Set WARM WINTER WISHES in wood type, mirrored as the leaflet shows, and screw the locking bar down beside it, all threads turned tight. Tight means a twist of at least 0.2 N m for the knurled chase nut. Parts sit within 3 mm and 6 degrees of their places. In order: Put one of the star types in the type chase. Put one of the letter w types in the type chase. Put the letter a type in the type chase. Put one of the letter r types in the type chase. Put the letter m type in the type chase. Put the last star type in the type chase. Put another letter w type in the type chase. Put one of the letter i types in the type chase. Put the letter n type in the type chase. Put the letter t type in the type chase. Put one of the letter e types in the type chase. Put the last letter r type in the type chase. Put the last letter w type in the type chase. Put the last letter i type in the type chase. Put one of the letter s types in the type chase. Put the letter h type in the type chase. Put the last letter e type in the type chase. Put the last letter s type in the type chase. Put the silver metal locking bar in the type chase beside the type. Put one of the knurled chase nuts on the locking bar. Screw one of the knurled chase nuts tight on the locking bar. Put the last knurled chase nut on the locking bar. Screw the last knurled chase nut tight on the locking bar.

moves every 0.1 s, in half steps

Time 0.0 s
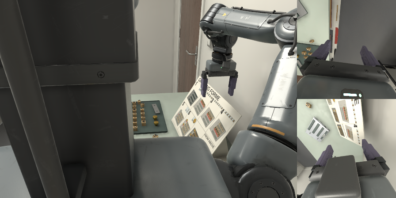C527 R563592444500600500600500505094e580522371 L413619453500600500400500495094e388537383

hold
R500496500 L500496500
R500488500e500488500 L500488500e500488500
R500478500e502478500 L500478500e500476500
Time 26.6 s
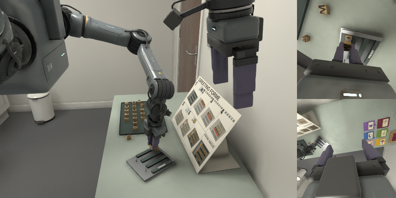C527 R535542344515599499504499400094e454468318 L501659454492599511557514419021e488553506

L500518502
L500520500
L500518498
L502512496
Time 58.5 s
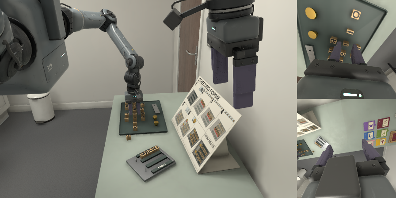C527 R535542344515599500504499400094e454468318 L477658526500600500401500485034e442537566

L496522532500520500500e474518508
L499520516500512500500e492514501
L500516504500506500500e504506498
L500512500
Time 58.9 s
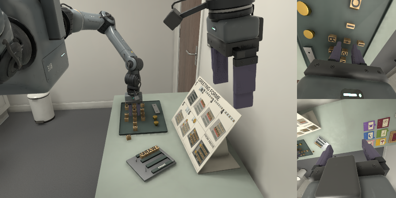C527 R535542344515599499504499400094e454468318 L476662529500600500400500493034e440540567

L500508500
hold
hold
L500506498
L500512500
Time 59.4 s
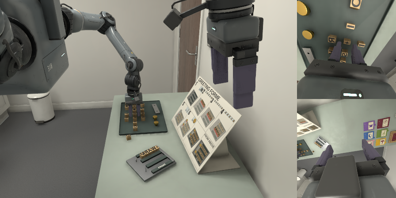C527 R535542344515599499504499400094e454468318 L476664529500600500400500493034e440540567

L500518500
L500520500500500500481
L500516500
L500510500
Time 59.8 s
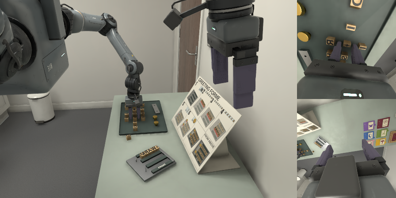C527 R535542344515599499504499400094e454468318 L476668529500600500400500493034e442542566

hold
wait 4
L500500500500500500491
hold
hold
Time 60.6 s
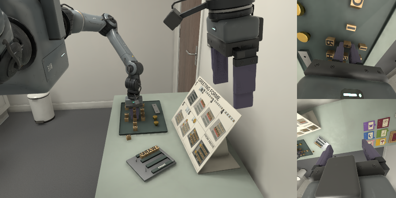C527 R535542344515599499504499400094e454468318 L476668529500600500400500493021e442542565

L500492500
L500480500
L502460498500496498500
L501448490500490500500
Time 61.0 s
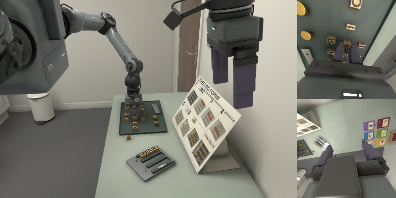C527 R535542344515599499504499400094e454468318 L476663529501600500400500491021e440540567

L504452464500476500500
L506464433502462498500
L510478403502444496500
L511490387502428496500
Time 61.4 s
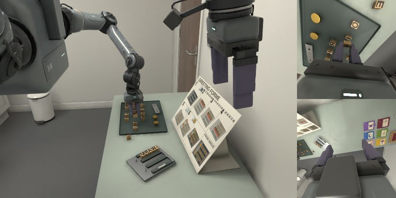C527 R535542344515599499504499400094e454468318 L478655515502600501407502463021e445540565

L511496383504418496500
L511496387504416496500
L509496391504416498500
L507496395504416498500
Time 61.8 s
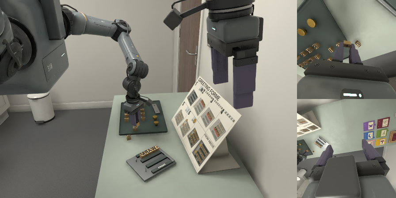C527 R535542344515599499504499400094e454468318 L480654490503600505446506416021e464549550

L509496395506416498500
L507498389506412500500e579524383
L507498385506414500500e582494370
L509496393506422500500e572474371
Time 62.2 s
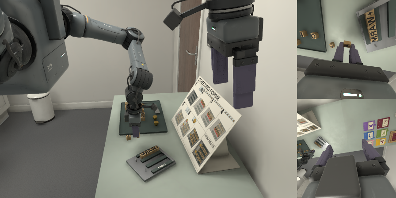C527 R535542344515599499504499400094e454468318 L482653465499599510508511401021e481554524

L508498403504432500500e553470384
L505504418502446502500e534478402
L504510432502460502500e517496425
L503518450502472500500e505514450
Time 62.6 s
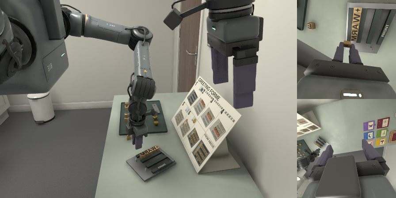C527 R535542344515599499504499400094e454468318 L483654446493599512548514414021e490550502

L500522468500480500500
L501520484500488500500
L502516496500494500500
L500512500
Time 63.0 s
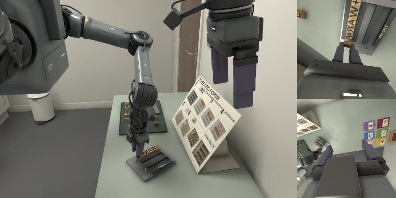C527 R535542344515599499504499400094e454468318 L483658441492599512557514419021e489554497

L500506500
hold
hold
hold
hold
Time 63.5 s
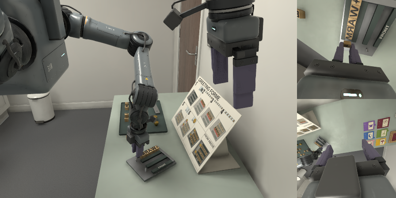C527 R535542344515599499504499400094e454468318 L483659441492599511557514419021e489554497

L502510502
L502520502
L500520500
L500518500
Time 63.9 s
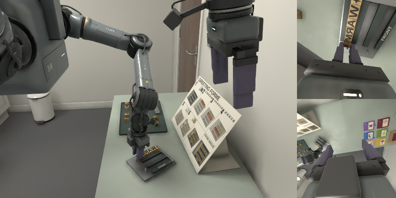C527 R535542344515599499504499400094e454468318 L484663442492599511557514419021e488556496

L502512498
L504506496498500498500
L502504498494500494500
L500508500487500491500
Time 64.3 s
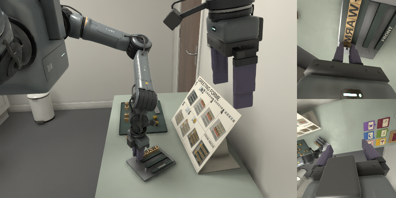C527 R535542344515599500504499400094e454468318 L484665441495600508558510419021e488557497

L500510502483500489500
L502508504485500491500
L502504502
L500502500
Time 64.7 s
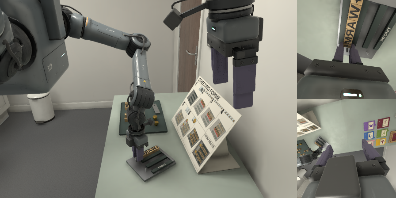C527 R535542344515599500504499400094e454468318 L484666442500600500558500418021e486558505

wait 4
L498500500
hold
hold
hold
L500502500500500500510
L500500500500500500507
hold
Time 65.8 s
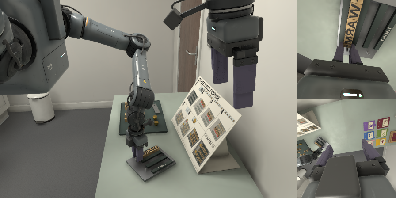C527 R535542344515599499504499400094e454468318 L484666442500600500558500418021e486558505

hold
hold
hold
hold
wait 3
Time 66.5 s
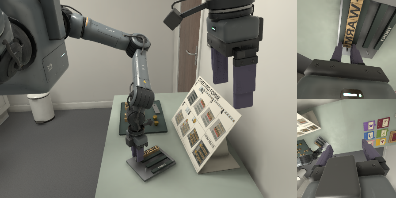C527 R535542344515599499504499400094e454468318 L484666442500600500558500418028e486558505

L500492500
L500482502500500500506
L499468512500506500500
L498458530500516500500
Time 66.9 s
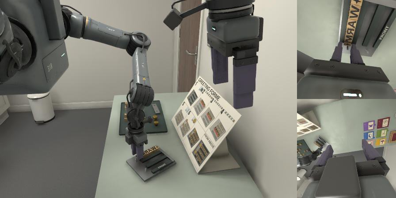C527 R535542344515599499504499400094e454468318 L484663442500600500557500418028e487556507

L496464562500530500500e498458558
L492478593500542500500e487454581
L489490613500554500500e474456596
L490496621500564500500e463458603
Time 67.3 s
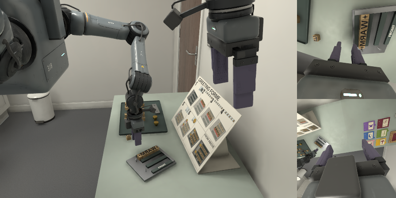C527 R535542344515599500504499400094e454468318 L482656462500600500528500404034e484546524

L490500623500572500500e445472608
L488500625500576500500e423488613
L488500625500578500500e413486608
L488500625500582500500e416474590
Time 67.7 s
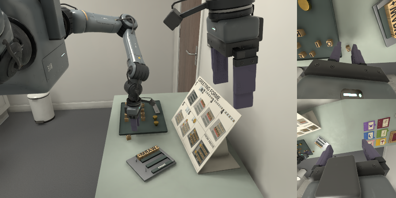C527 R535542344515599500504499400094e454468318 L480656490500600500472500404034e468541548

L490500623500580500500
L492500621500578500500e414474566
L490500621500576500500e396494563
L490500621500574500500e387508555
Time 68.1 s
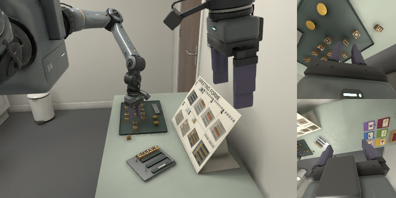C527 R535542344515599500504499400094e454468318 L478656517500600499423500437034e448536564

L487502617502568500500e402504540
L491502609502560500500e424498527
L494506591500548500500e449496515
L495512574500536500500e470496508
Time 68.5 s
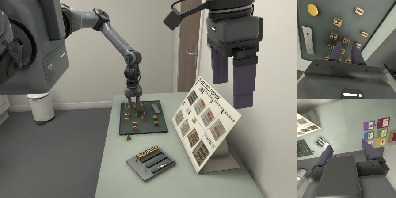C527 R535542344515599500504499400094e454468318 L475657541500600500403500477034e430536571

L497518554500526500500
L498522538500518500500
L497522520500510500500
L498518506500506500500
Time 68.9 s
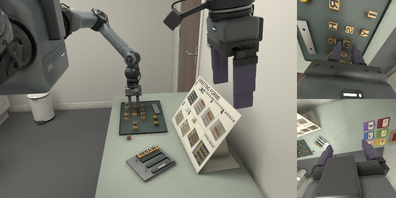C527 R535542344515599500504499400094e454468318 L475661550500600500400500491034e429537571

L500512500
L502508500
L500504500
hold
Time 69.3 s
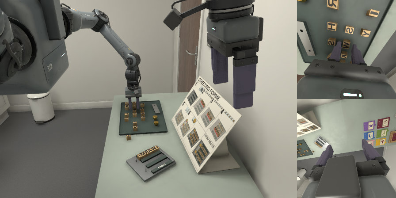C527 R535542344515599499504499400094e454468318 L475663550500600500400500493034e430537571

hold
hold
L500506500
L500512500
L500518500
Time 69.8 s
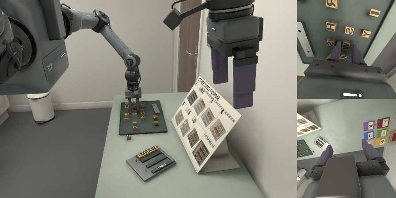C527 R535542344515599499504499400094e454468318 L474665550500600500400500493034e430538570

L502520500500500498481
L500516500
L498510502
hold
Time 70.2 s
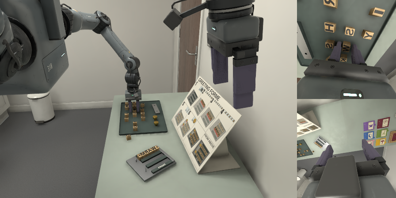C527 R535542344515599499504499400094e454468318 L474668550500600500400500493029e432540570

hold
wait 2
L502500500500500500491
hold
hold
